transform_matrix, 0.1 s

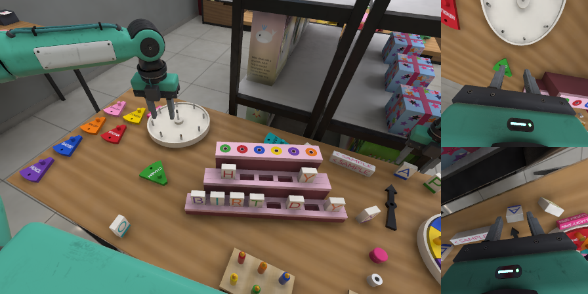R 695 -410 863, -1 -1 -100, -31 -95 1, 54. L 550 337 986, 0 2 -100, 25 -97 -2, 42. Base. Camera 131 24 1388, 64 21 -74, 31 -95 0
right matrix: 0.951 -0.310 -0.008 0.695 -0.310 -0.951 -0.008 -0.410 -0.005 0.010 -1.000 0.863; gripper: 0.054
left matrix: 0.968 0.252 -0.001 0.550 0.252 -0.968 0.016 0.337 0.003 -0.016 -1.000 0.986; gripper: 0.042
base: 0.000 0.000 0.000

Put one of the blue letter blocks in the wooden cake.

right matrix: 0.951 -0.310 -0.007 0.694 -0.310 -0.951 -0.008 -0.410 -0.004 0.010 -1.000 0.852
